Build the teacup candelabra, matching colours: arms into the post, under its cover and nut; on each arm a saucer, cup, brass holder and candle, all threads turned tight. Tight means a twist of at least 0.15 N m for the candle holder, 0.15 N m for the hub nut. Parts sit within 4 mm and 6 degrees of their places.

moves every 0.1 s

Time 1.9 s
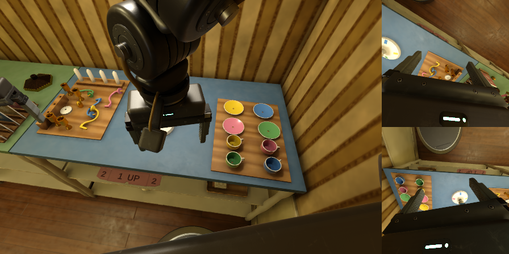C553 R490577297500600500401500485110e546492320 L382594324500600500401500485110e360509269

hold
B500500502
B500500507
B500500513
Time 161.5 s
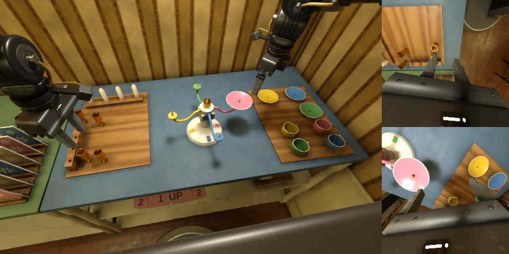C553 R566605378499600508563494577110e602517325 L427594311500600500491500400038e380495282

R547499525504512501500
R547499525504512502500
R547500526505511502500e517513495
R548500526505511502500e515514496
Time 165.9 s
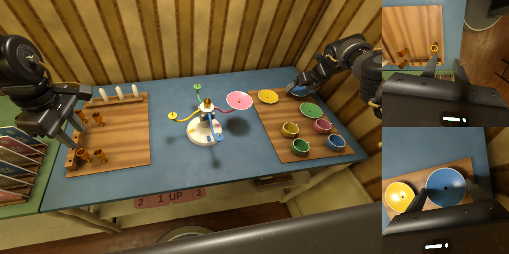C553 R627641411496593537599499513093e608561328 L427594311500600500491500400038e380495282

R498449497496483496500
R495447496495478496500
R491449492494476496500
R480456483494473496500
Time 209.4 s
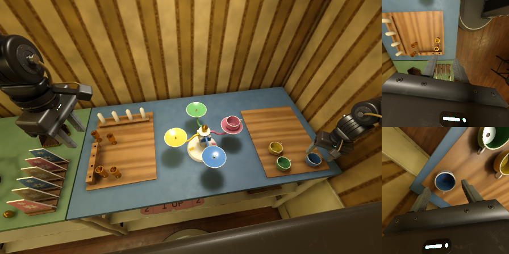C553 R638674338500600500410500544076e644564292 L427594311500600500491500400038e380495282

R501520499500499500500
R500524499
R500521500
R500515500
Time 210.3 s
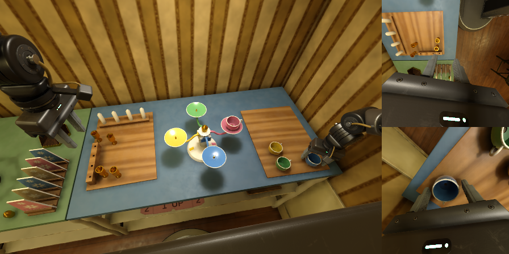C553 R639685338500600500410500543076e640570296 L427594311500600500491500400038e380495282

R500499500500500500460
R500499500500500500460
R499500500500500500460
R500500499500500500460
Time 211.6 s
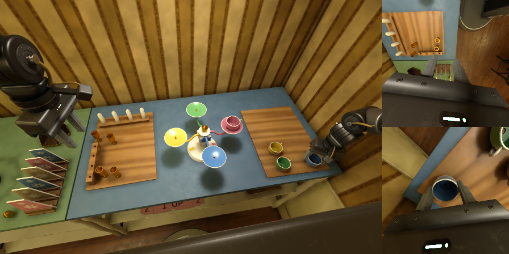C553 R638683338500600500409500542057e641569295 L427594311500600500491500400038e380495282

R500457500500482500500
R498453499500468500500
R493455498500460500500
R486461498499456500500e506479493
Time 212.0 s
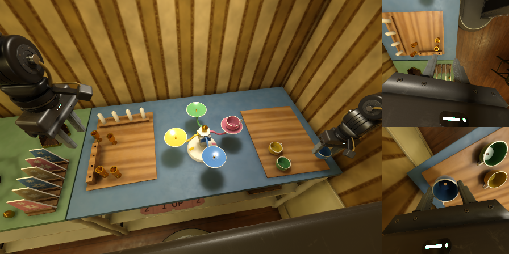C553 R637664338500600501400500503057e646559288 L427594311500600500491500400038e380495283

R477470497499454500500
R468477496500454500500
R461484493500455500500
R456488493500455500500
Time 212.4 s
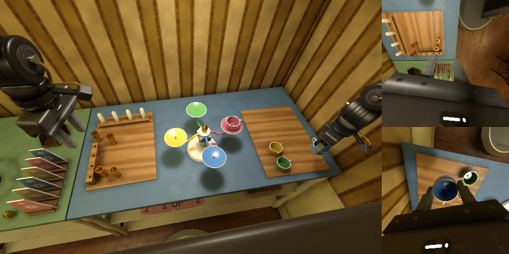C553 R625654336500600500420500441057e647554288 L427594311500600500491500400038e380495282

R452492492500455500500
R451493492499455500500
R449494493499455500500e485497526
R449494492500455500500e482496528
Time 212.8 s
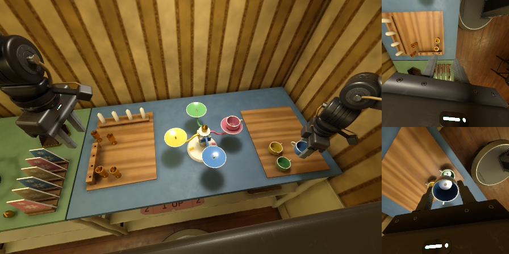C553 R604651333500600500474500404057e643554296 L427594311500600500491500400038e380495282

R448494492500455500500
R449494492500455500500
R450495491500455500500
R450495491500455500500
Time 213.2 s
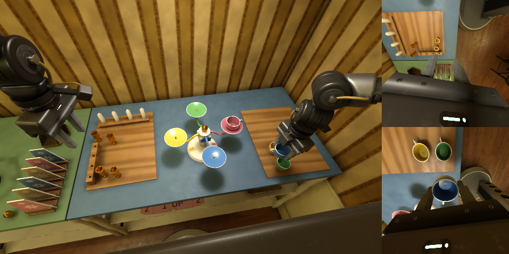C553 R583648330501600501540500408057e633554309 L427594311500600500491500400038e380495283

R450494492499456500500e465497535
R449494492499455500500e459496536
R448494492499455500500e455496535
R448494491500455501500e450489533
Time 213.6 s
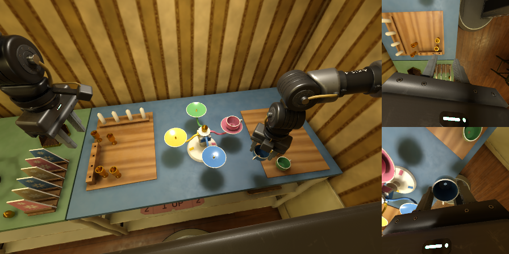C553 R561646326501600500588499452057e616553324 L427594311500600500491500400038e380495283

R449493492500455501500e448487531
R451494492500455500500e446492526
R450494491500455500500e445497522
R452494492500458500500e446497517
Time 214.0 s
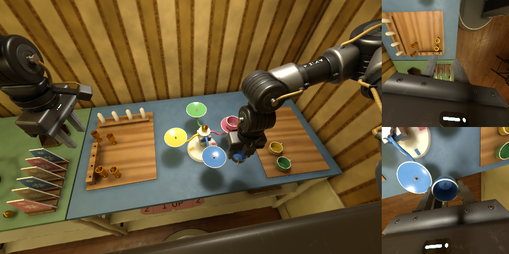C553 R540643323500600500599499517057e593549336 L427594311500600500491500400038e380495282

R459495493500464500500e454497512
R469496495500472500500e468496508
R483498497500484501500
R495499499
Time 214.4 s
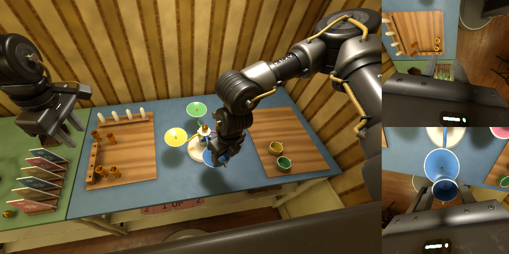C553 R526641321500600500583499556057e578547339 L427594311500600500491500400038e380495282

hold
hold
R494504510500499500500
R489509518
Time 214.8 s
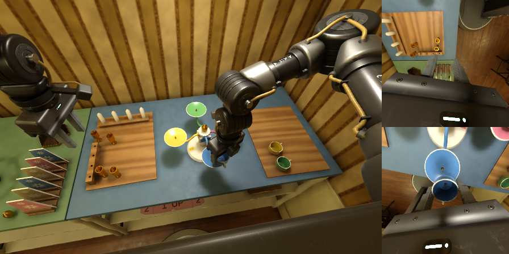C553 R525642322500600500583500556057e577548340 L427594311500600500491500400038e380495282

R489511517
R492511511500499500500
R496509505
R499507502
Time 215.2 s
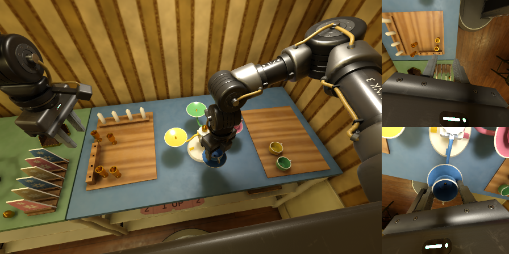C553 R522647328500600500582500557057e575551340 L427594311500600500491500400038e380495282

R501508500
R501511499
R500508500
hold
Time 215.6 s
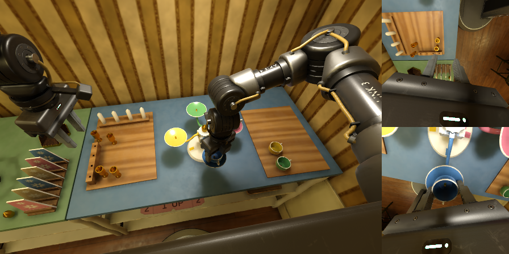C553 R522650328500600500582500557057e575554340 L427594311500600500491500400038e380495282

hold
hold
R500501500500500500513
hold
hold
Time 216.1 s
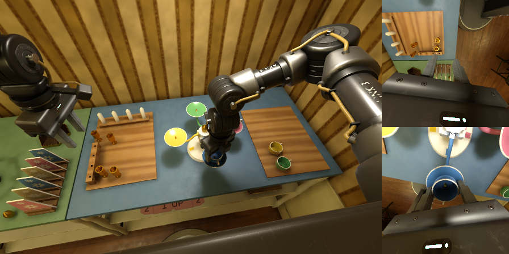C553 R522650328500600500582500558067e575554340 L427594311500600500491500400038e380495282

hold
hold
hold
R500490499500501500500
R500474499500502500500
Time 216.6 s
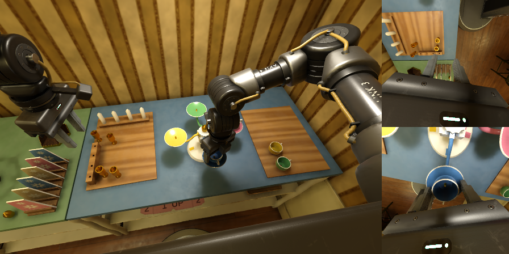C553 R522649328500600500582500557070e575553340 L427594311500600500491500400038e380495282

R511468501500506500506
R529475502500512500500e532479494
R544486503500517500500e546484490
R552494504500518500500
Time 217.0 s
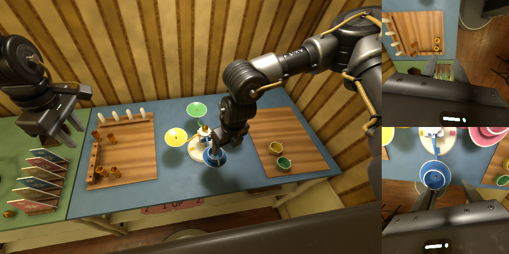C553 R533639329500600500590500543076e587545337 L427594311500600500491500400038e380495283

R554498504499517500500
R554499504499517500500
R553500504500517499500
R552500504500517499500
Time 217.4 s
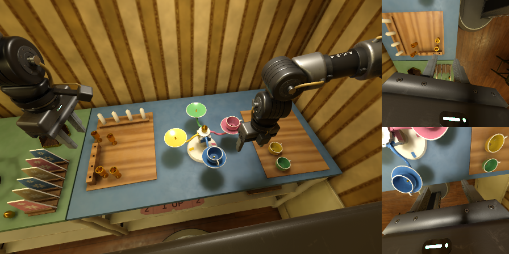C553 R555639330500600500598500519076e610545327 L427594311500600500491500400038e380495283

R553500504500517500500
R554500504500516500500
R555501504500517499500e541498464
R553503504500518499500
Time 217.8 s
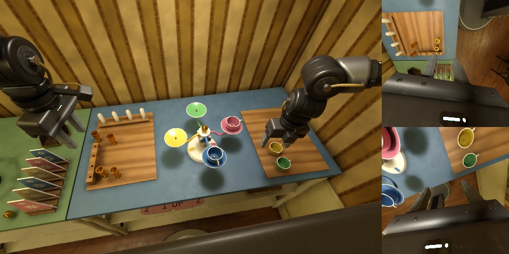C553 R578639332500600500600500494076e629545312 L427594311500600500491500400038e380495283

R550509504500519500500
R548517504501520500500
R542528503501522499500
R530539502500522499500
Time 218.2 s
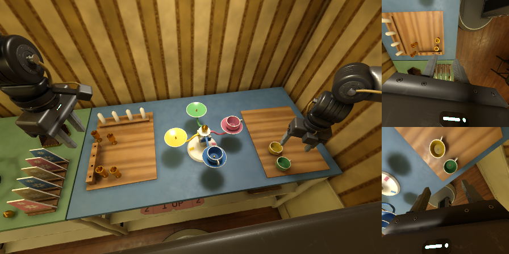C553 R598646333500600500594500465076e640550300 L427594311500600500491500400038e380495283

R517547502500520500500
R507551501500518500500e493521508
R501548500501515500500e489521512
R499540500501512500500
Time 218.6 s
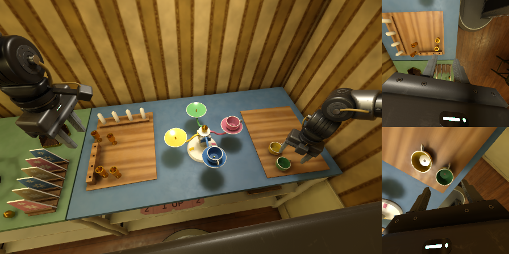C553 R603667333500600499581500441076e638558302 L427594311500600500491500400038e380495282

R498526500501509500500
R499511500
hold
hold
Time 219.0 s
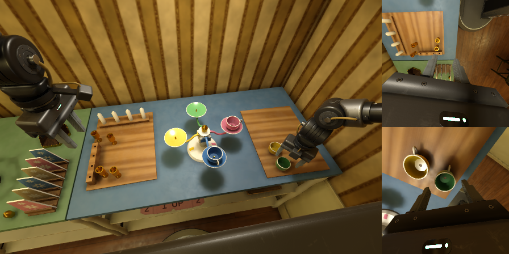C553 R603674333500600500576500435076e636562303 L427594311500600500491500400038e380495283

hold
hold
hold
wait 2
R499510500
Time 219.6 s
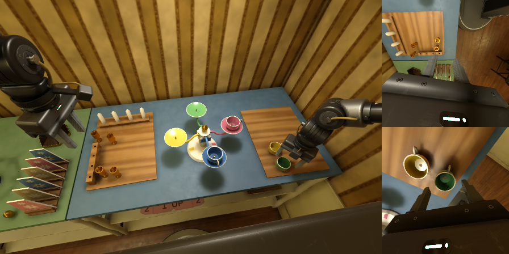C553 R603674334500600500576500435076e636562303 L427594311500600500491500400038e380495283

R499520501
R500523500
R500521500
R500515500
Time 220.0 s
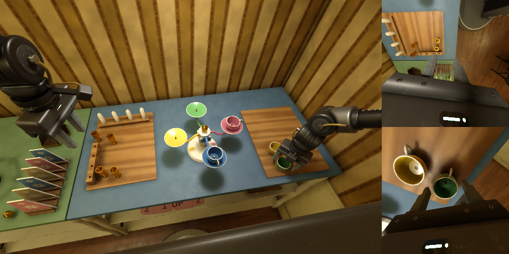C553 R602683333500600500576500435076e634567305 L427594311500600500491500400038e380495282

R500509500
R500504500
hold
hold
R500500500500500500460
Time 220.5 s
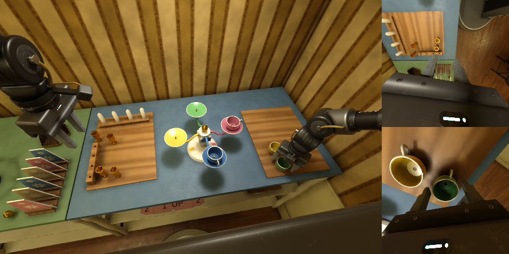C553 R603685334500600500576500435076e633569306 L427594311500600500491500400038e380495283

R500500500500500500460
R500500500500500500460
R500500499500500500460
R500500499500500500490
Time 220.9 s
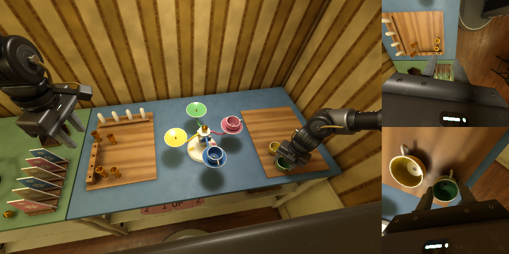C553 R603685334500600500576500435058e633569306 L427594311500600500491500400038e380495283

R500500500499500500490
R500500500499500500490
R500500500500500500500
hold
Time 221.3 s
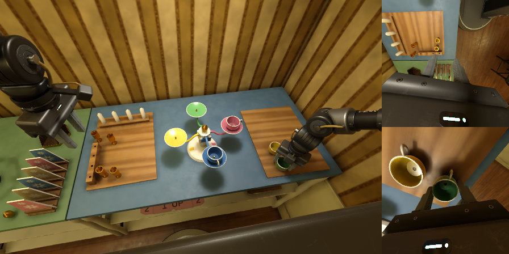C553 R603685334500600500576500435058e633569306 L427594311500600500491500400038e380495283

hold
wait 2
R500485500
R500468500500498500500
R500455500500493500500e512473492
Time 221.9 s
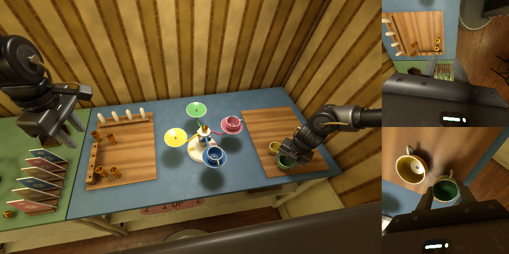C553 R603679333500600500577500436058e635565304 L427594311500600500491500400038e380495282

R500448500500488500500e512469491
R499444500500485500500
R497444501499484500500
R491447504499482500500
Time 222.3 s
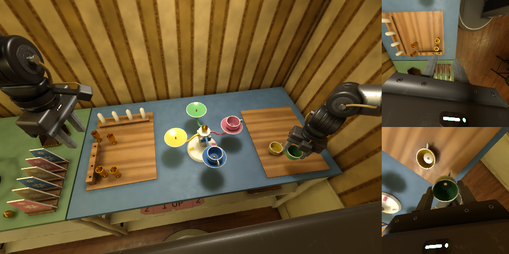C553 R602656334500600500588500452058e640553300 L427594311500600500491500400038e380495283

R483451510499480499500
R470460516500479499500
R460471521500479500500
R454483524499480500500e466485538
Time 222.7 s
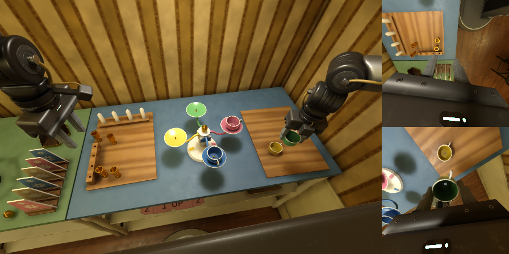C553 R591639340500600500598500480058e635546307 L427594311500600500491500400038e380495283

R451491526499482500500
R450497527500483500500
R451500526500484500500
R450500526500484501500
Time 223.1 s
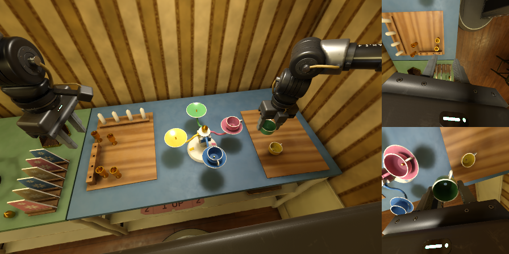C553 R570637351501600499600499506058e617543323 L427595311500600500491500400038e380495283

R451499525501484501500
R451499526501484500500
R450500526500484500500
R450500526500485500500e448496519
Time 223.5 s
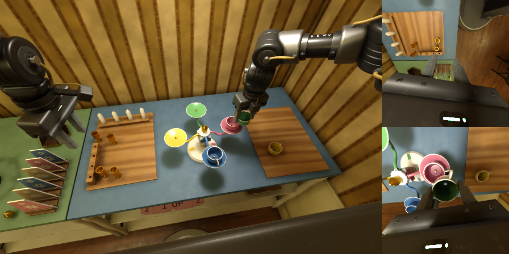C553 R549637363500600499596500530058e596544334 L427594311500600500491500400038e380495283

R451499526501485500500
R451499526501484500500
R451500526500484500500
R451502526500484500500
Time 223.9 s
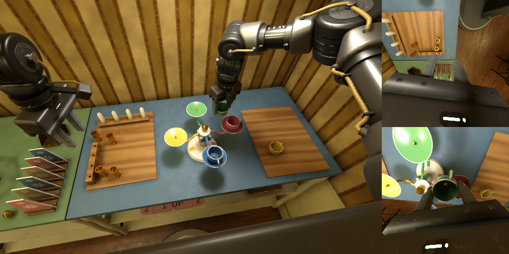C553 R529636374501600499586500551058e572542340 L427593311500600500491500400038e380495282

R453504525501484501500
R464510519501485501500
R477514512501488500500
R490510506501493500500
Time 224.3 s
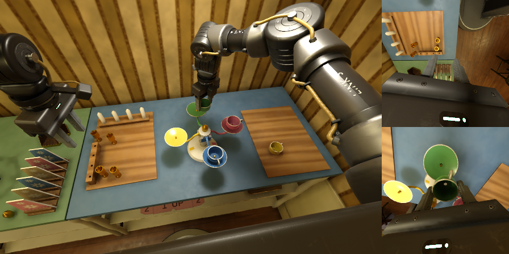C553 R513640382500600499573500568058e552546340 L427593311500600500491500400038e380495282

R498503502
hold
hold
R500500500
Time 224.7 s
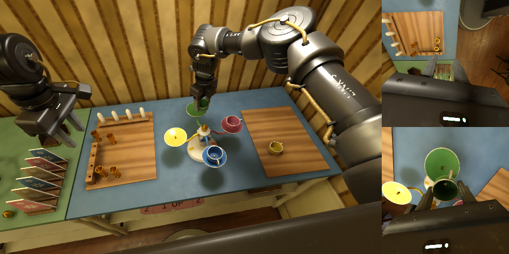C553 R512641383500600500572500569058e550547340 L427593311500600500491500400038e380495282

hold
R496503504
R489507511
R485511515
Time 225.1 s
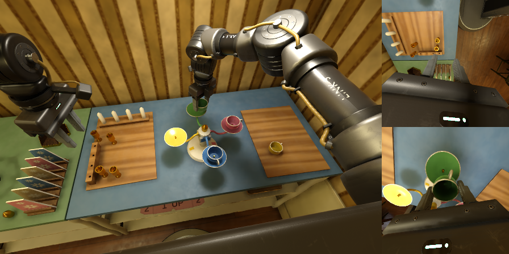C553 R510642385500600500572500569058e545549339 L427593311500600500491500400038e380495282

R486511513
R491510508
R497507504
R500508501
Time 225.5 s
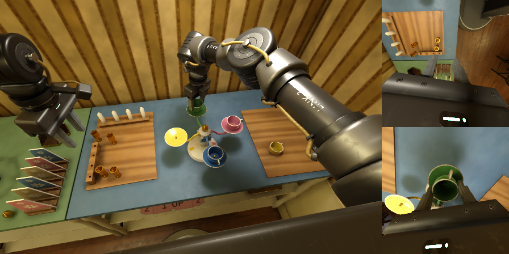C553 R507647389500600500572500569058e535556336 L427593311500600500491500400038e380495282

R501510500
R501510500
hold
hold
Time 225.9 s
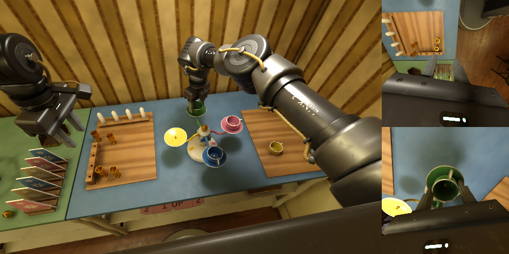C553 R506650389500600500572500569058e534558336 L427593311500600500491500400038e380495282

hold
hold
R500500500500500500512
hold
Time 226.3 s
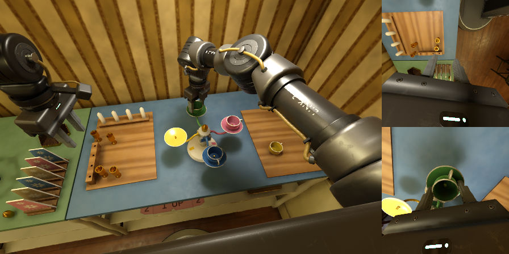C553 R506650389500600500572500569058e534558336 L427593311500600500491500400038e380495282

hold
hold
hold
hold
R500490500
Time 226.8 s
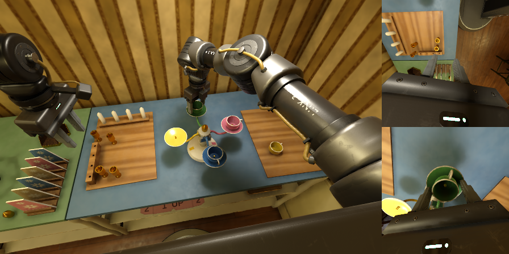C553 R506650389500600500572500569070e533558336 L427593311500600500491500400038e380495282

R500473500500502500500
R512467496499508500500
R532476488499515500500
R547487483500519500506
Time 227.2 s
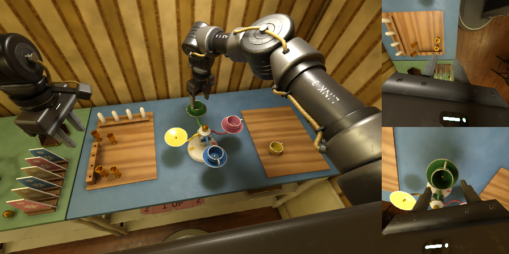C553 R512640387500600499579500561070e546549339 L427593311500600500491500400038e381495282

R554494481500519500500
R554498480500519500500
R553500480500519500500
R552499480499519500500e560496492
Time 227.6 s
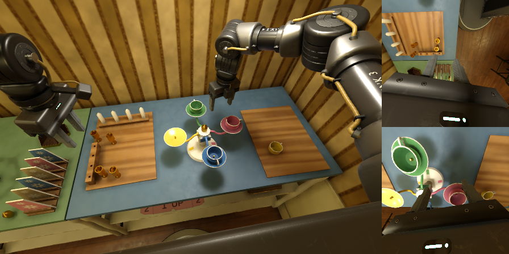C553 R534638378500600501593500536076e575546340 L427593311500600500491500400038e379495282

R552500480499519500500
R553500480500519500500
R554501480500518500500
R555500480499518500500
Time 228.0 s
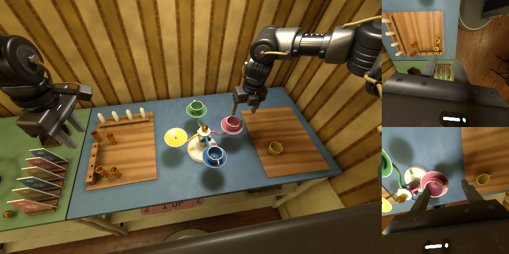C553 R557639370500600501600500509076e599546333 L427594311500600500491500400038e380495282

R552500481499518500500
R553500480500519500500
R552502480500519500500
R551507480499520500500
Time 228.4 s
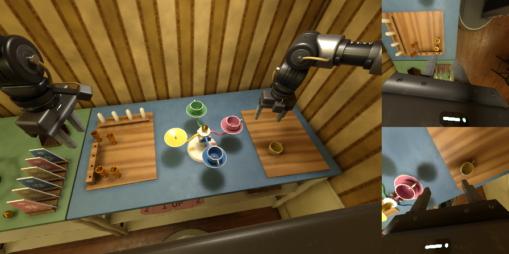C553 R579639361500600500598500481076e619547322 L427594311500600500491500400038e380495283

R551514481499522500500e534505472
R544525484500524500500
R534537488500525500500
R521547493500523499500
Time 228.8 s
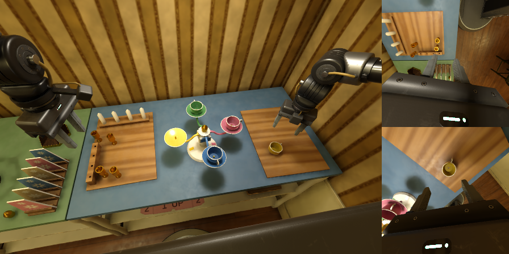C553 R597649354499600500586500449076e630553312 L427594311500600500491500400038e380495283

R509553497500520499500
R501550500500517500500
R499544500500515500500
R499530500501510500500
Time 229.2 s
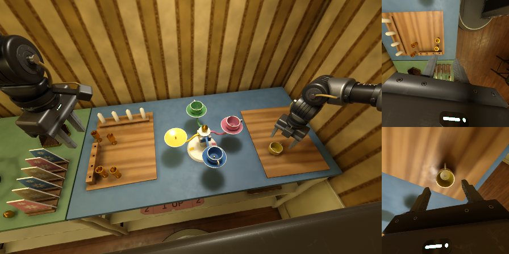C553 R600670353500600499569499428076e627565313 L427594311500600500491500400038e380495282

R500512499501504500500
hold
hold
hold
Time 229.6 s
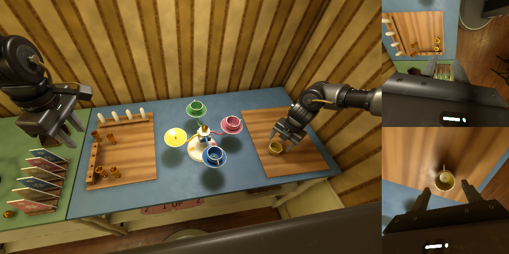C553 R600673353500600500567500425076e627567313 L427594311500600500491500400038e380495283

R499510501
R500520501500501500500
R500524500e491512505
R500522500
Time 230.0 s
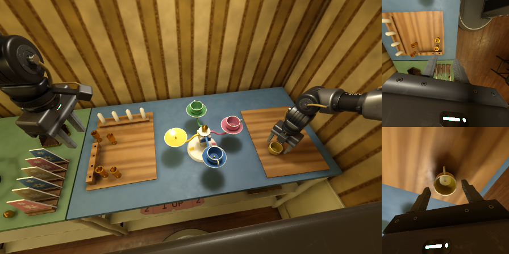C553 R600680353500600500566500425076e624570314 L427594311500600500491500400038e380495282

R499516500
R500510499
hold
hold
